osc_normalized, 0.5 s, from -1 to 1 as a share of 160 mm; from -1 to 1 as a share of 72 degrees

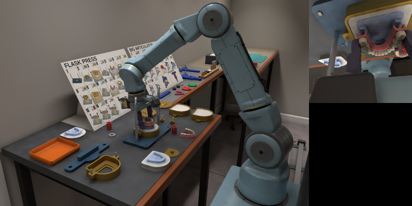R 500 35 67, -18 0 -98, 0 -100 0, 58. Camera 4 786 483, 47 -81 -35, -86 -51 0

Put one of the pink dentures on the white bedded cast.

[-0.001, -0.009, -0.037, 0.000, 0.000, 0.000, -0.36]
